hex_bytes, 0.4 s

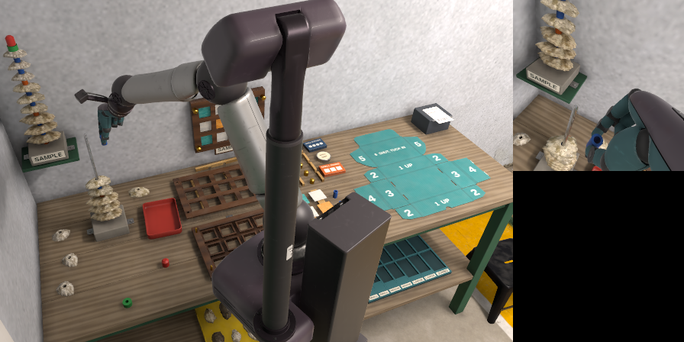R -431 770 1071, -28 95 -13, -41 0 91, 2, tips 15 35 124, 16 59 125, 7 45 62, -10 42 56, -22 42 51. Base. Camera 1152, 0 64 77, 100 -1 0

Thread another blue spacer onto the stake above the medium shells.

9988FC7CC7E17FD845FEB800800800800800800800800800800800800800800800800800800
